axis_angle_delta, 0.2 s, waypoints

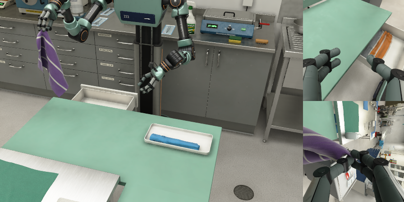R 692 -302 1307, 86 0 -50, 50 0 86, 0, tips 0 -7 145, 12 2 147, -12 2 145. L 583 177 1001, 46 -65 -61, -82 -58 0, 51, tips 0 35 146, 12 -34 147, -12 -34 147. Base. Camera 1994 646 1884, -80 -24 -55, -29 96 1

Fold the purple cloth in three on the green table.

right position: 0.0 0.0 0.0; rotation: 0.03 -0.95 -0.32 0.1; thumb: 0.0 2.4 -1.4; index: 0.0 -2.0 -1.2; middle: 0.0 -1.7 -0.9
left position: 0.0 0.0 0.0; rotation: 0.09 -0.99 -0.10 0.1; gripper: 5.1; thumb: 0.0 0.0 0.0; index: 0.0 0.0 0.0; middle: 0.0 0.0 0.0
base: 0.0 0.0 0.0
